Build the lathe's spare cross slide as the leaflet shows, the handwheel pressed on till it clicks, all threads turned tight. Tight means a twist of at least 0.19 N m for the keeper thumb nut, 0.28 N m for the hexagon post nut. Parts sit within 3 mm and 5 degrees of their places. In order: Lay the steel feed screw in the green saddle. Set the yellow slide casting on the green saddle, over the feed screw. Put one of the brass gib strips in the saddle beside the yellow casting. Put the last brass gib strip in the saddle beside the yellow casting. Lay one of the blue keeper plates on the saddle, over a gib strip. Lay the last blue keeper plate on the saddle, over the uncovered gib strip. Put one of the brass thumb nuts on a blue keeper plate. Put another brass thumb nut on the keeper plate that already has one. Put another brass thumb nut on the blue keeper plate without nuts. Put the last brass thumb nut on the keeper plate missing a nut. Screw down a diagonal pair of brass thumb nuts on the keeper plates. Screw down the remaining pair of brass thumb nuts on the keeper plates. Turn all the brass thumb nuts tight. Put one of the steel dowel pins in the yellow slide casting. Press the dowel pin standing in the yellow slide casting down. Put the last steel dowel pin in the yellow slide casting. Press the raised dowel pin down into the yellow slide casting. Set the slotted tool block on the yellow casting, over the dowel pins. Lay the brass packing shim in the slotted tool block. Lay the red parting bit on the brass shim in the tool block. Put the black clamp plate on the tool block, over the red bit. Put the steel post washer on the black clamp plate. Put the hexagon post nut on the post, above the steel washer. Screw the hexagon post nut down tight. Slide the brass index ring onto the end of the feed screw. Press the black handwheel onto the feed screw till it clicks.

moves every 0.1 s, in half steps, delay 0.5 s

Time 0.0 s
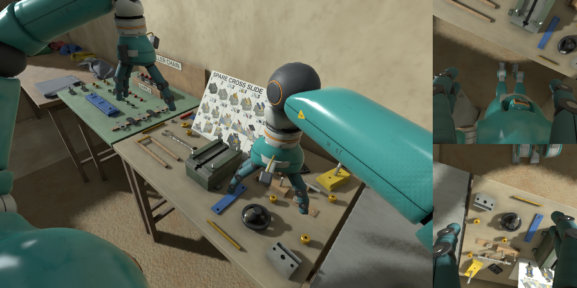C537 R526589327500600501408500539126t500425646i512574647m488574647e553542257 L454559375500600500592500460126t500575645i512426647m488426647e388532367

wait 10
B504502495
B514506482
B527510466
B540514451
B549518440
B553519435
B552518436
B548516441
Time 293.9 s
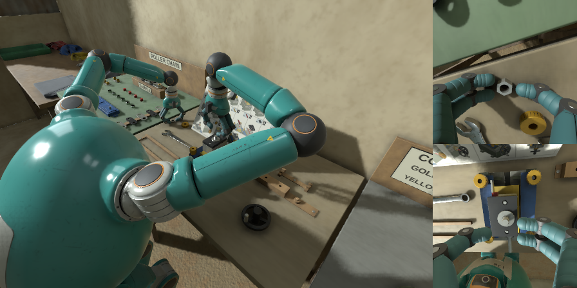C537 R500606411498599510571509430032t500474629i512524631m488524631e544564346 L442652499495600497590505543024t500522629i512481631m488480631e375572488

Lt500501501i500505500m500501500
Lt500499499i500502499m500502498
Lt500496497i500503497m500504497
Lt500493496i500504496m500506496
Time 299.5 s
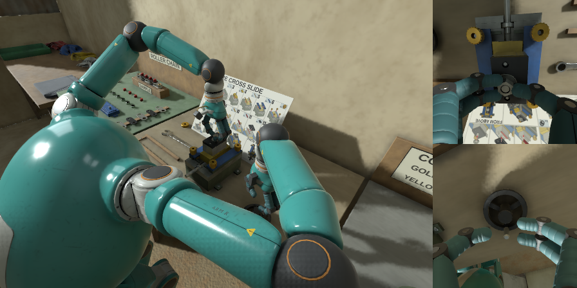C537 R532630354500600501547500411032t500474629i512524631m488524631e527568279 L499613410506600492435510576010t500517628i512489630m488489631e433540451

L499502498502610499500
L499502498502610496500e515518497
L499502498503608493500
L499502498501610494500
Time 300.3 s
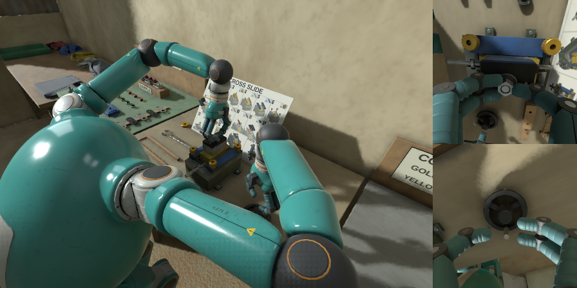C537 R532630354500600501547500411032t500474629i512524631m488524631e527568279 L498613410495600494577508564010t500517628i512489630m488489631e441554456

L500502497496610495500
L500502497496610495500e501518509
L501502494496610498500
L501502494497608500500
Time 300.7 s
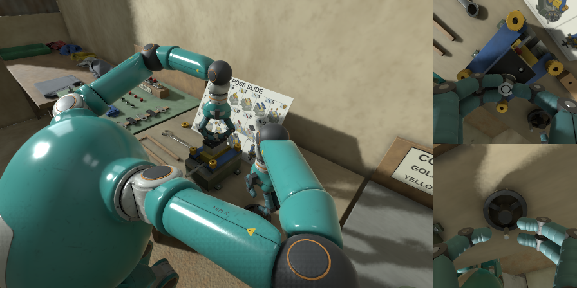C537 R532630354500600501547500411032t500474629i512524631m488524631e527568279 L498613411496600499600504497010t500517628i512489630m488489630e443559457

L501502494499610498500
L499502496498610497500
L498502494497610500500
L498502494497610500500
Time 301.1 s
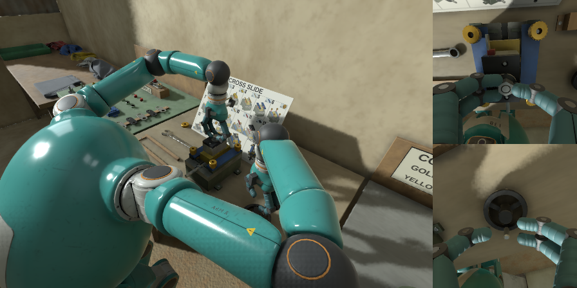C537 R532630354500600501547500411032t500474629i512524631m488524631e527568279 L498613411499600500556500417011t500517629i512489630m488489630e443564459

L498502494497608500500e506512498
L498502494497610500500e497492500
L498502494497612500500
L498502494497612500500e503504498
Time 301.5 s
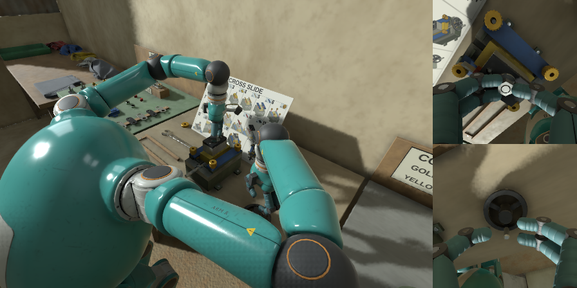C537 R532630354500600501547500411032t500474629i512524631m488524631e527568279 L499613411500600500488500401011t500517629i512489630m488489631e445568460

L498502494498610501500
L498502494500600500500
L496502495500564500500
hold
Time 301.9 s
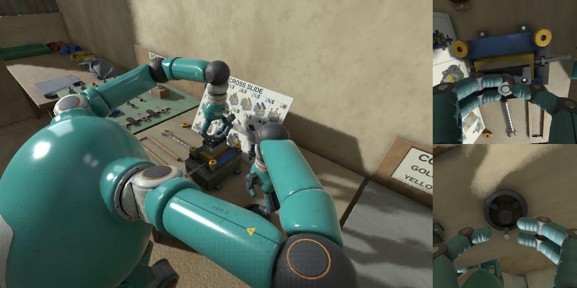C537 R532630354500600501547500411032t500474629i512524631m488524631e527568279 L499613411500600499413500450011t500517629i512489630m488488630e445570460

L496500495498504501500
hold
hold
L499500498500500500500
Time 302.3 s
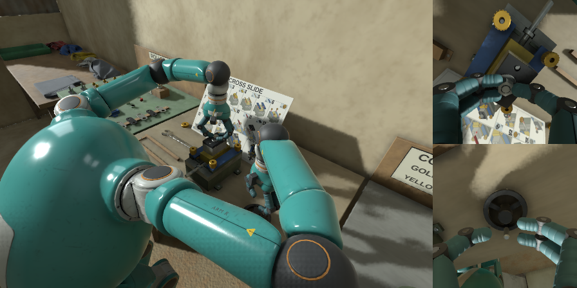C537 R532630354500600501547500411032t500474629i512524631m488524631e527568279 L499613411500600499404500529011t500517629i512489630m488489630e446572460

hold
hold
hold
L500500500500500500500
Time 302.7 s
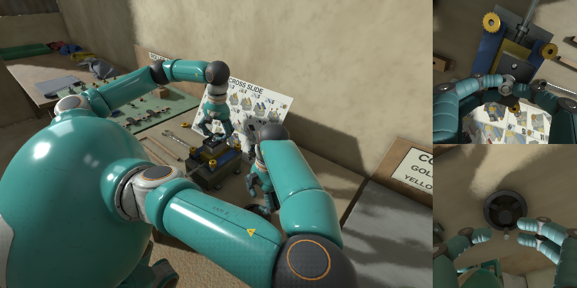C537 R532630354500600501547500411032t500474629i512524631m488524631e527568279 L499613411500600499408501539011t500517629i512489630m488488630e446573460

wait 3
Lt500493497
Lt500497499i500503499m500503499
Lt500501500i500499500m500500501
Lt500502500i500498500m500498500
Lt500503500i500497500m500497500
Lt500504500i500496500m500495500
Lt500505500i500491500m500492500
Lt500501500i500493500
hold
hold
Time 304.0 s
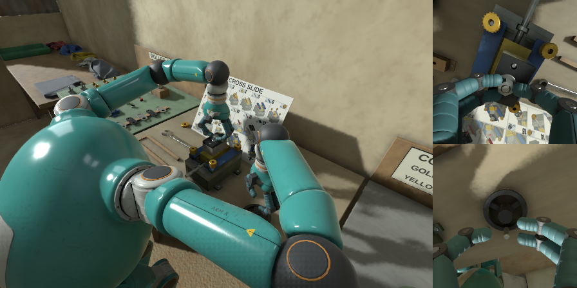C537 R532630354500600501547500411032t500474629i512524631m488524631e527568279 L499613411501600499408501539012t500518629i512489631m488488631e446573460

hold
L499500498501470502500
L498502497501426502500
L498502497501402502500
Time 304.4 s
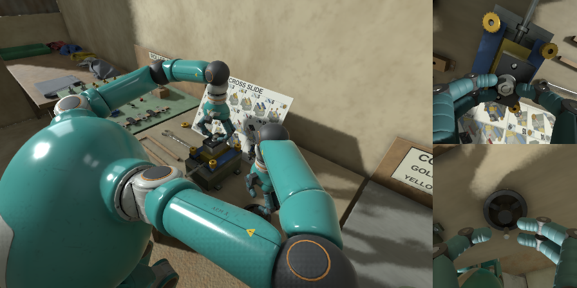C537 R532630354500600501547500411032t500474629i512524631m488524631e527568279 L499613411501600499408501539023t500523629i512482631m488482631e446573460

L499500498501396502500
L500500500501396502500
L501502502500394500500
L500502503500394500500e490478503
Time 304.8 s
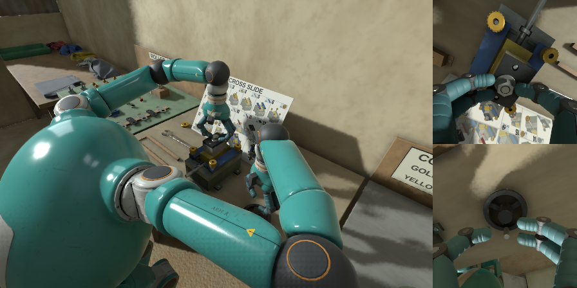C537 R532630354500600501547500411032t500474629i512524631m488524631e527568279 L499613411500600499403500523025t500522629i512479631m488479631e446572460

L498500501501396502500
L500498500501394502500
L500500500500396500500
L500500500500394500500
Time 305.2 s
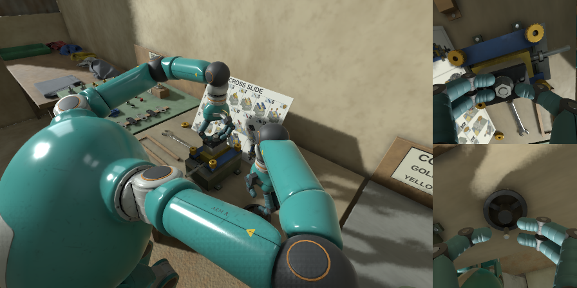C537 R532630353500600501547500411032t500474629i512524631m488524631e527568279 L499613410500600499416499447025t500522629i512479631m488479631e445570459

L500500500501394502500
L500500500501394502500e493474493
L500500500501394502500
L500500500501394502500
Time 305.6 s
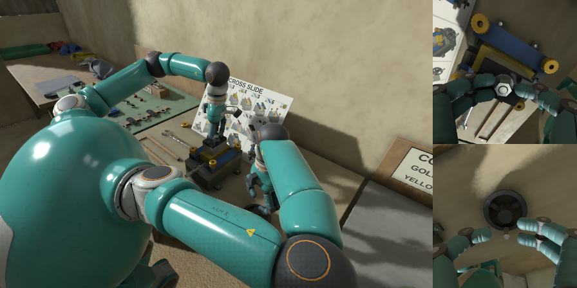C537 R532630353500600501547500411032t500474629i512524631m488524631e527568279 L499613410500600499480499402025t500522629i512479631m488479631e444565459

L501500502500394500500
L501500502500396500500
L500498500501396502500e492472489
L500500500501394502500
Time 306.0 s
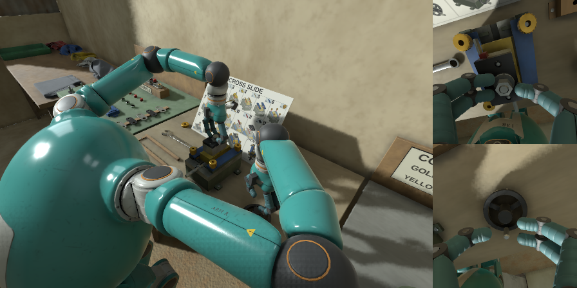C537 R532630353500600501547500411032t500474629i512524631m488524631e527568279 L499613410500600499557499418025t500522629i512479631m488479631e442561458

L500500500501394502500
L498500501501394502500
L501498502500396500500
L501498502500394500500e490468483
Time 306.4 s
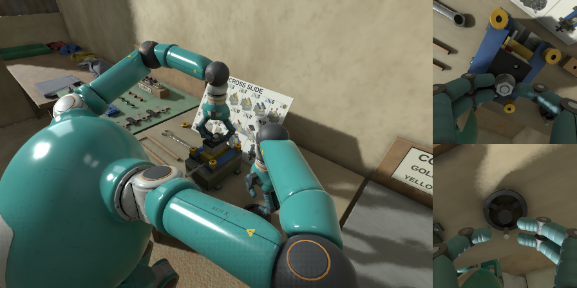C537 R532630354500600501547500411032t500474629i512524631m488524631e527568279 L499613410500600499596500474025t500522629i512479631m488479631e441556457

L500500500501394502500
L500500500501394502500
L500500500500394500500
L500500500500424500500
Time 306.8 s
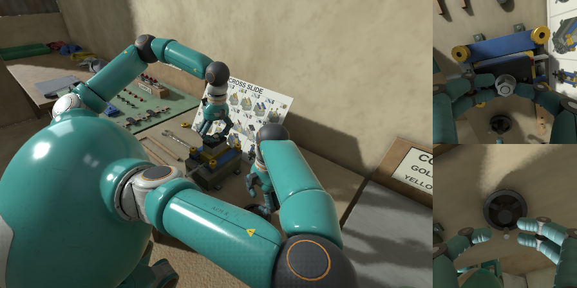C537 R532630354500600501547500411032t500474629i512524631m488524631e527568279 L499613410500600499580501559025t500522629i512479631m488479631e439550454

L500500500500468500500
L501500502500492500500
hold
Lt500498500i500501500m500501500
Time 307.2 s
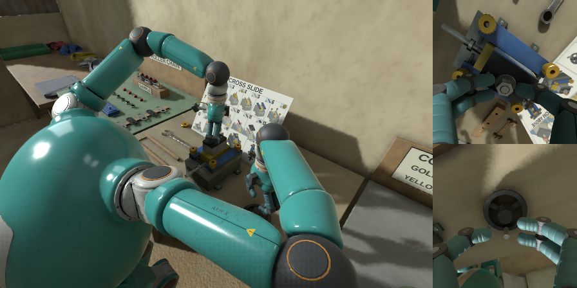C537 R532630353500600501547500411032t500474629i512524631m488524631e527568279 L499613410500600499512501599025t500522629i512479631m488479631e437544450

Lt500494500i500505500m500505500
L499500498
L499500498500502500500i500505500m500505500
L500500500502504499500t500502500i500505500m500505500
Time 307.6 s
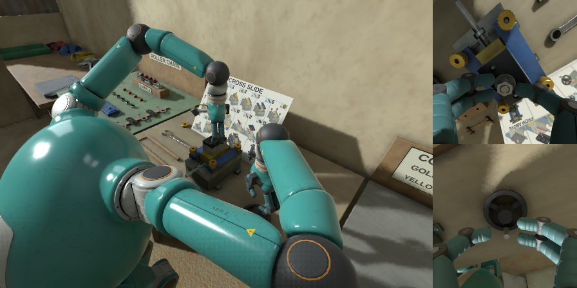C537 R532630354500600501547500411032t500474629i512524631m488524631e527568279 L499613410500600499487501599025t500522629i512479631m488479631e436541448

Li500505500m500505500
Li500501500m500505500
Li500499500m500505500
Lm500505499
L498500501500528500500m500506499
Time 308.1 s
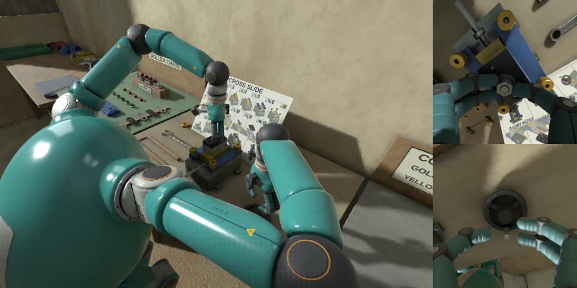C537 R532630354500600501547500411032t500474629i512524631m488524631e527568279 L499613410500600499488501599016t500517629i512483631m488483631e436541448

L498500501500570500500m500506499
L498500501501596502500t500498500i500501499m500503499
L497502500501604502500t500495499i500504499m500503498e509526516
L496502501500608500500t500492497i500506497m500505496
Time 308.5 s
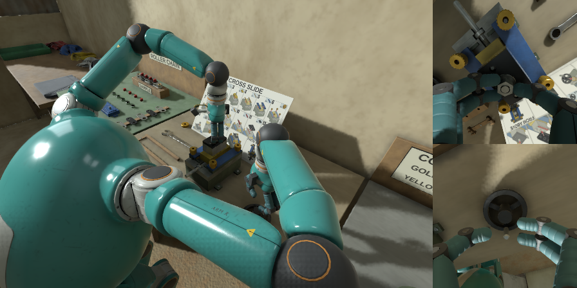C537 R532630353500600501547500411032t500474629i512524631m488524631e527568279 L499613410500600499489501599014t500519629i512486631m488489631e436541448

L497500502500606500500t500491496i500507497m500506496
L498500501500606500500i500505497
L498500501500608500500t500491496i500505497m500507496e507524513
L498500501500608500500t500492496
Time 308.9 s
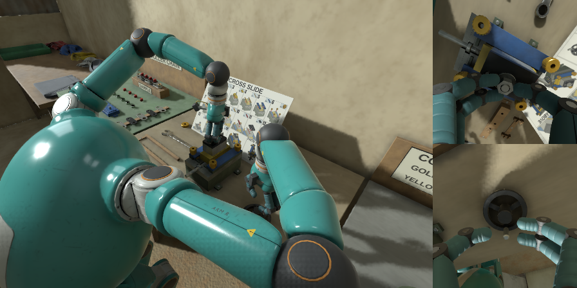C537 R532630353500600501547500411032t500474629i512524631m488524631e527568279 L499613410500600500542500591013t500519629i512486631m488492631e438545451

L498500501500606500500
L498500501498606501500
L498500501498606501500
L500500500500604500500e505518506
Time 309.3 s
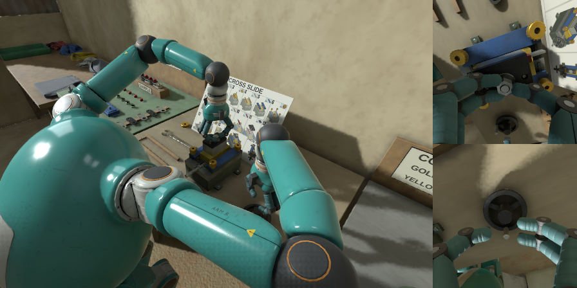C537 R532630353500600501547500411032t500474629i512524631m488524631e527568279 L499613410500600500595500532009t500516629i512488630m488492631e439551454

L500500500499604498500
L500500500499606498500
L500500500500606500500
L502500499500606500500
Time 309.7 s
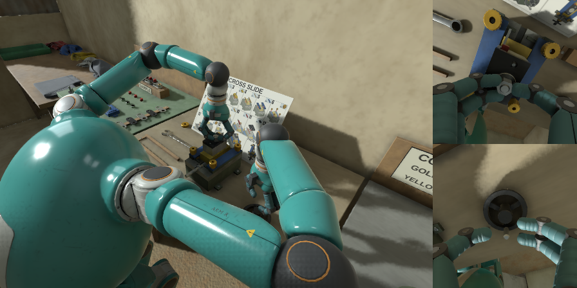C537 R532630353500600501547500411032t500474629i512524631m488524631e527568279 L498614410500600500588500453009t500516629i512488630m488492631e441557457

L500500497498606501500e507514500
L500500497498608501500
L502500496499606498500
L502498496499606498500
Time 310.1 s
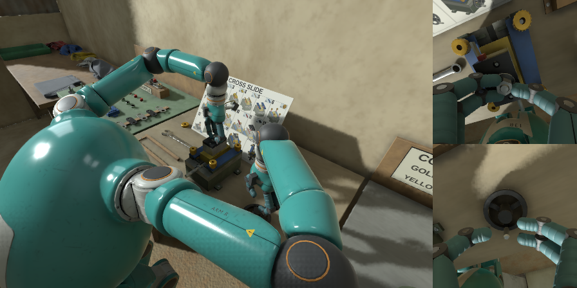C537 R532630354500600501547500411032t500474629i512524631m488524631e527568279 L498614410500600500528500404009t500516629i512487630m488492630e442562459

L501498494500606500500
L501500494500608500500
L501498494498606501500
L500498493498606501500
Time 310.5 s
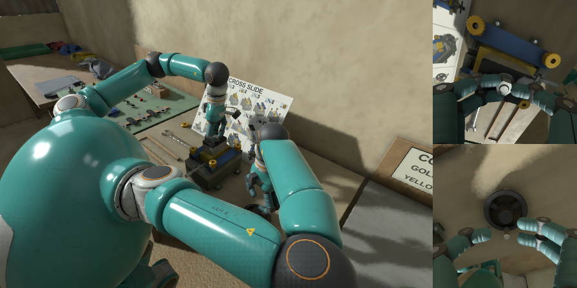C537 R532630354500600501547500412032t500474629i512524631m488524631e527568279 L498614411500600500450500413008t500516629i512487630m488492630e444566459

L500498493500606500500e505508496
L499498491500578500500
L499498491500534500500
hold
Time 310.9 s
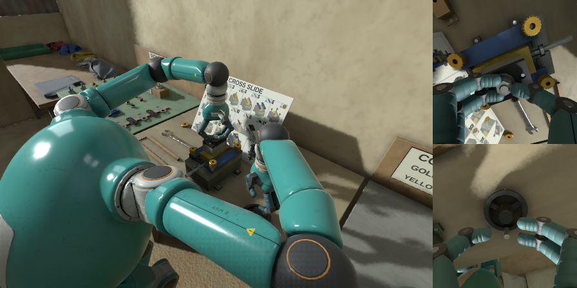C537 R532630354500600501547500412032t500474629i512524631m488524631e527568279 L498614411500600500406500466008t500516629i512487630m488492630e445570460

hold
L499500498
hold
hold
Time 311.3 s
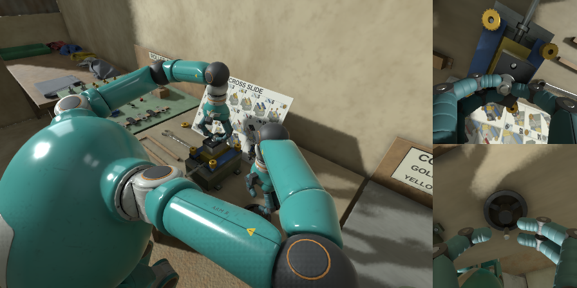C537 R532630354500600501547500411032t500474629i512524631m488524631e527568279 L499614411500600500407500536008t500516629i512487630m488492630e446573460

hold
L500500500
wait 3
Li500506498m500506497
Lt500497498i500503499m500503499
